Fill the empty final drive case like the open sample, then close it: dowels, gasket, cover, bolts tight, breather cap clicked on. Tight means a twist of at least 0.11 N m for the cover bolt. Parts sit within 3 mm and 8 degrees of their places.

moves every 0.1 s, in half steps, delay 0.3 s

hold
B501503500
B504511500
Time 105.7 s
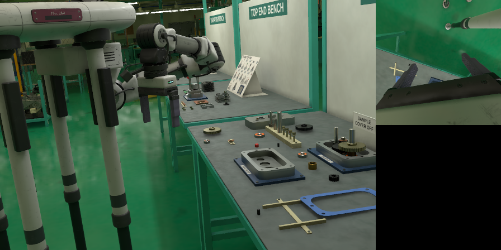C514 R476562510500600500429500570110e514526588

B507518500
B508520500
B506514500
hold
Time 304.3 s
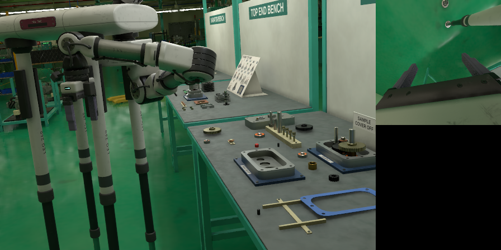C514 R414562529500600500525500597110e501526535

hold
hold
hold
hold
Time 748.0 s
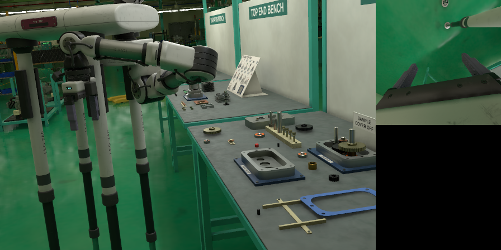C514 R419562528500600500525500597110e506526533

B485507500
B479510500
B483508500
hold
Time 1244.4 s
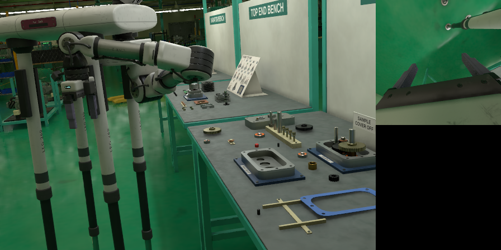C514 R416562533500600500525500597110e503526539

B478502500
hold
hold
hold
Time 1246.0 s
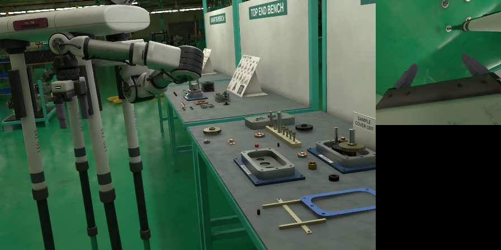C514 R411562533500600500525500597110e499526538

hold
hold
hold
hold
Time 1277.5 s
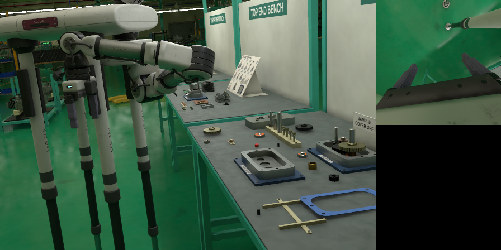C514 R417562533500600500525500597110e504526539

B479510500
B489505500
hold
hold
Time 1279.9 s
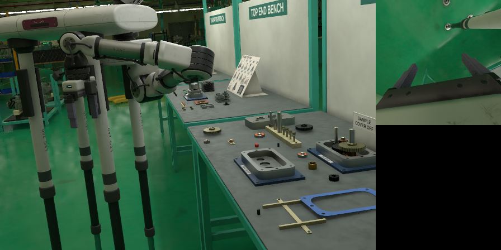C514 R417562535500600500525500597110e504526540

B471501500
B482501500
hold
hold
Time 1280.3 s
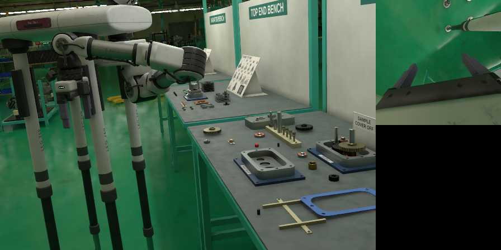C514 R407562537501600500525500597110e495526543

hold
hold
hold
hold
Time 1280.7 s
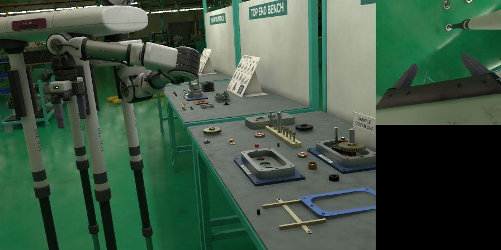C514 R406562538500600500525500597110e493526543

hold
hold
B498501500
B490504500
B481508500
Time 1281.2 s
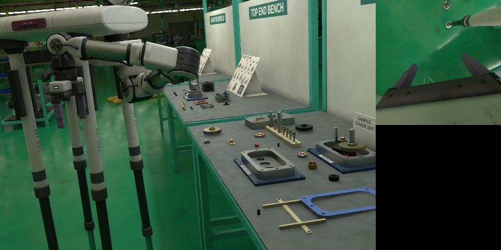C514 R406562538500600500525500597110e493526543

B477509500
B484506500
hold
hold
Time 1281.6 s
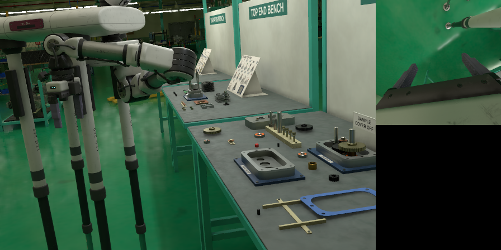C514 R400562542500600500525500597110e488526547

hold
hold
hold
hold
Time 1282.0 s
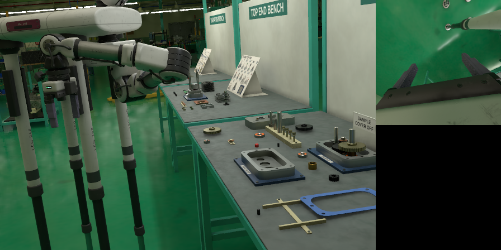C514 R400562543500600500525500597110e487526548

hold
hold
B501499500
B509496500
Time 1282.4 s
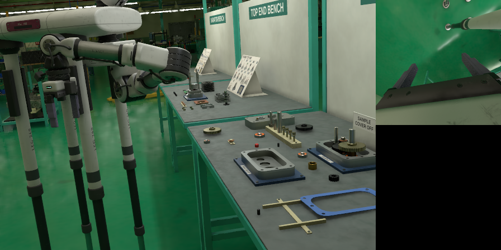C514 R399562543500600500525500597110e487526548

B519491500
B523489500
B516492500
hold
hold
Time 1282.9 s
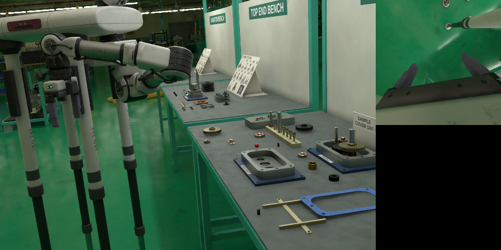C514 R404562539500600500525500597110e492526543

hold
hold
hold
hold
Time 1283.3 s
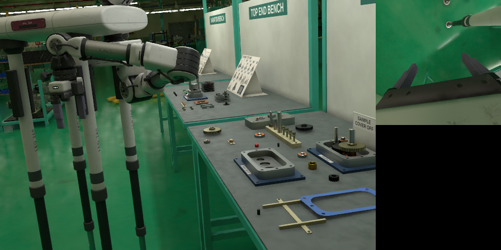C514 R406562537500600500525500597110e493526542

hold
hold
B501500500
B508497500
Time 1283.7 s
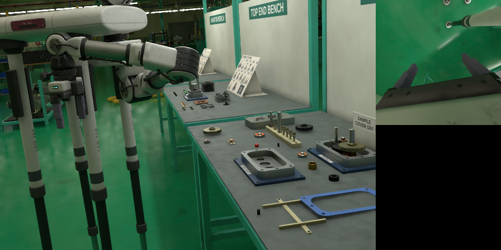C514 R406562537500600500525500597110e493526542

B518493500
B522492500
B515495500
hold
hold
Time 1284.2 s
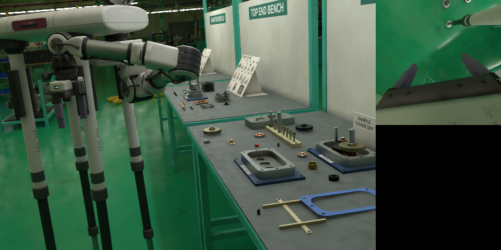C514 R408562535501600500525500597110e496526540

hold
hold
hold
hold
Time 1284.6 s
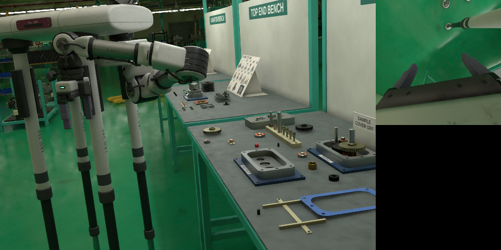C514 R412562533500600500525500597110e500526538

hold
hold
B502499500
B510496500
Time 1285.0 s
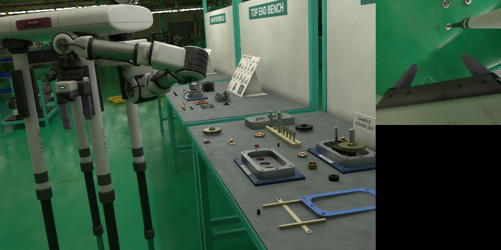C514 R412562533500600500525500597110e499526538

B521492500
B526491500
B519493500
hold
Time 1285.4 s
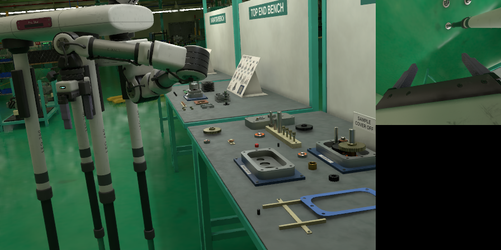C514 R414562531501600500525500597110e501526537

hold
hold
hold
hold
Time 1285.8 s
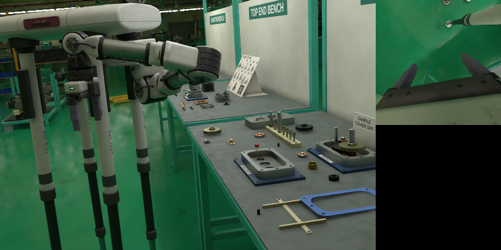C514 R420562527500600500525500597110e507526532

hold
hold
hold
B499500500
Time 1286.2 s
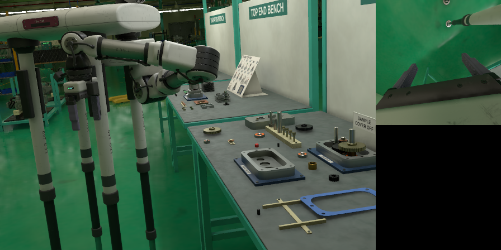C514 R420562527500600500525500597110e507526533

B492503500
B482506500
B476508500
B481507500
hold
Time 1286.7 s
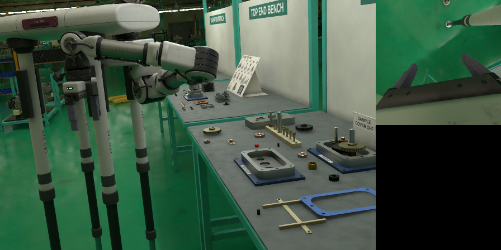C514 R418562528500600500525500597110e506526533

hold
hold
hold
hold
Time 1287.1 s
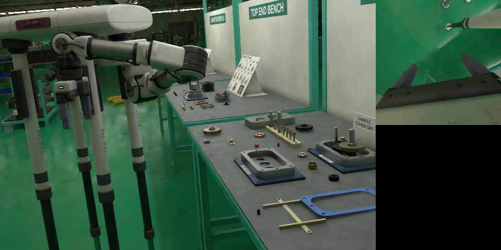C514 R412562533500600500525500597110e499526538

hold
hold
hold
hold
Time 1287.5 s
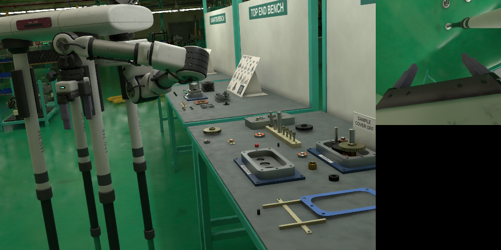C514 R413562532500600500525500597110e500526538

B507497500
B518493500
B524490500
B520491500
hold
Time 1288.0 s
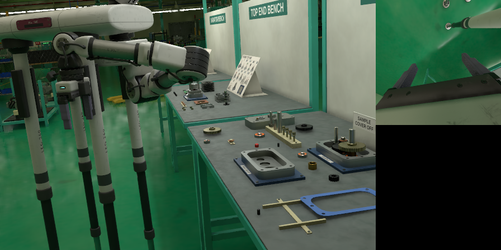C514 R413562532501600500525500597110e501526537

hold
hold
hold
hold
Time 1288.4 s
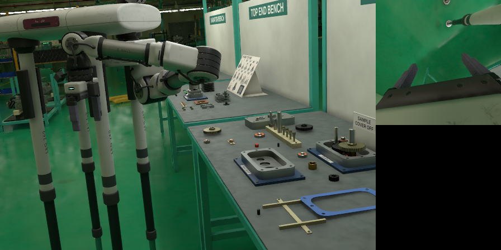C514 R421562526500600500525500597110e508526532

hold
hold
B498501500
B489504500
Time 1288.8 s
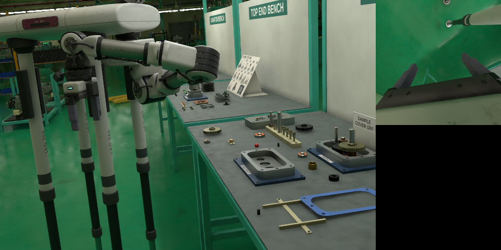C514 R420562527500600500525500597110e507526532

B479508500
B475510500
B483507500
hold
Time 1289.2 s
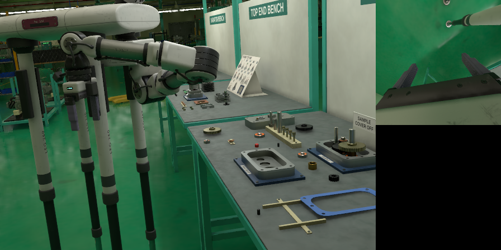C514 R419562527500600500525500597110e506526533

hold
hold
hold
hold
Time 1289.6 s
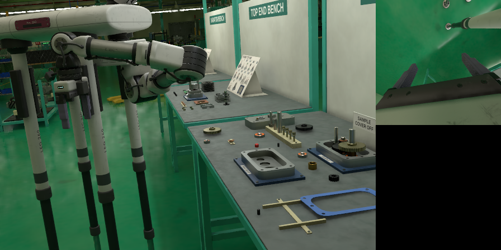C514 R412562533501600500525500597110e499526538

hold
hold
hold
B499501500
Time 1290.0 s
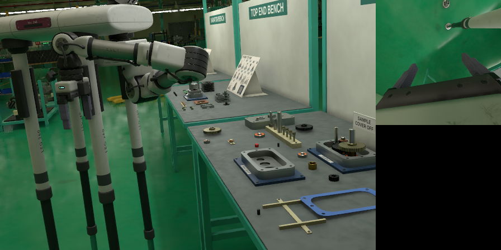C514 R412562532500600500525500597110e500526538

B491504500
B481507500
B477509500
B483507500
hold
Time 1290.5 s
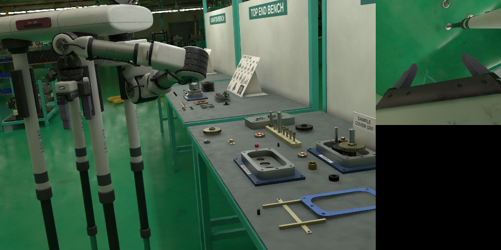C514 R412562533500600500525500597110e499526538

hold
hold
hold
hold
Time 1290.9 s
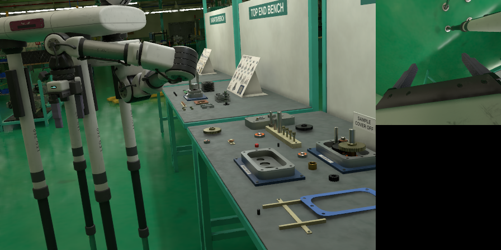C514 R405562538500600500525500597110e493526543

hold
hold
B504499500
B514496500
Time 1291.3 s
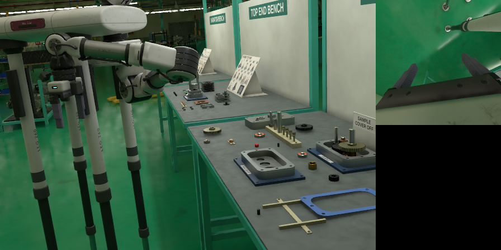C514 R405562537500600500525500597110e493526543

B523493500
B524492500
B515495500
hold
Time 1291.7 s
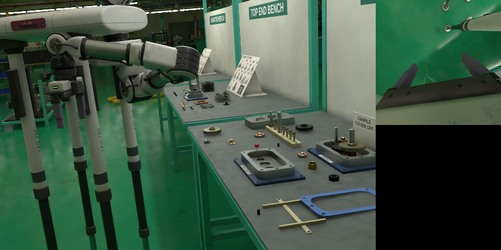C514 R408562536501600500525500597110e497526540

hold
hold
hold
hold
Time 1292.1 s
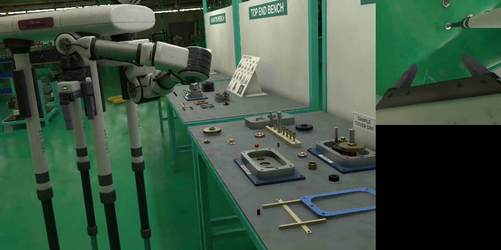C514 R414562532500600500525500597110e501526537

hold
hold
B494502500
B483506500
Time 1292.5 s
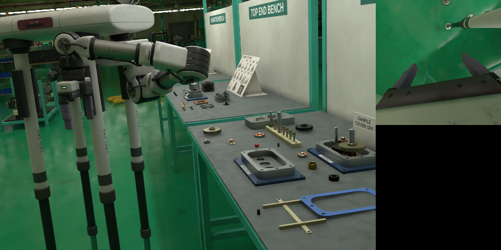C514 R413562532500600500525500597110e501526538

B474508500
B477507500
B488503500
hold
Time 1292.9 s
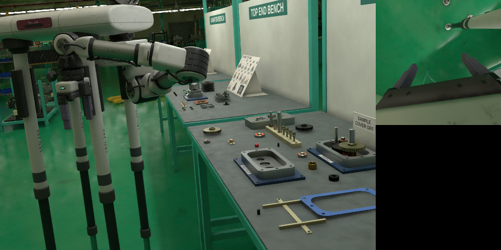C514 R411562534500600500525500597110e498526540

hold
hold
hold
hold
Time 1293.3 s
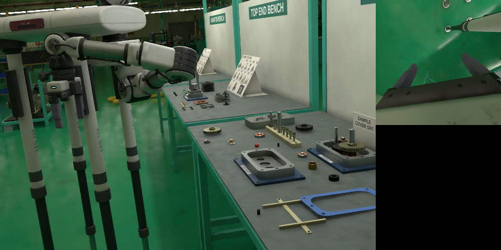C514 R405562537500600500525500597110e492526543

hold
B505498500
B515494500
B524491500
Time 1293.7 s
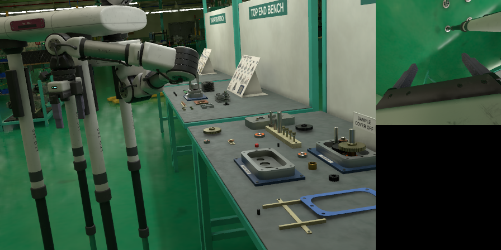C514 R405562537500600500525500597110e493526543

B524491500
B514495500
hold
hold
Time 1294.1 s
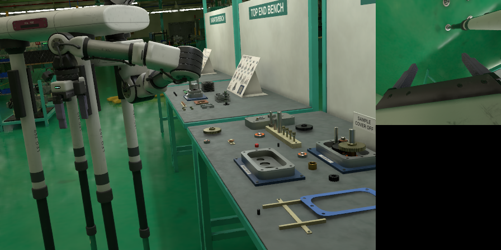C514 R410562534500600500525500597110e497526539

hold
hold
hold
hold
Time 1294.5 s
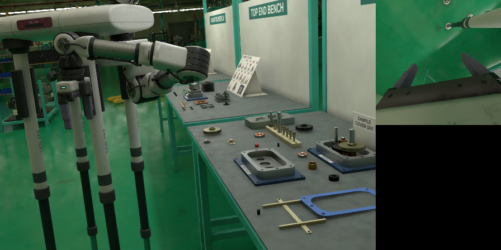C514 R413562532500600500525500597110e501526537

hold
B493503500
B484509500
B478512500
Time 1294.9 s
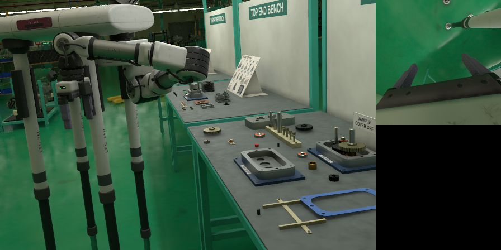C514 R413562532500600500525500597110e500526537

B482509500
hold
hold
hold
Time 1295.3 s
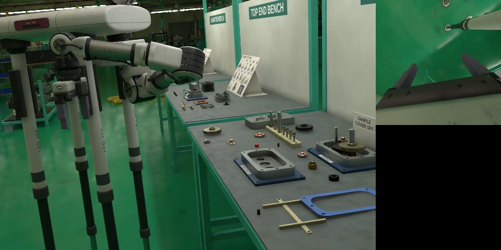C514 R407562537500600500525500597110e494526543

hold
hold
hold
hold
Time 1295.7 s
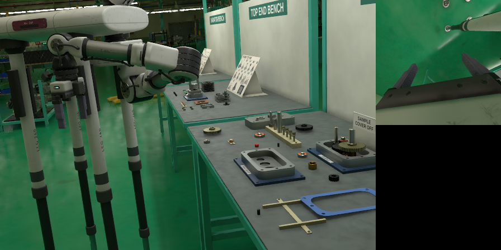C514 R407562537500600500525500597110e494526543

hold
hold
B507496500
B517491500
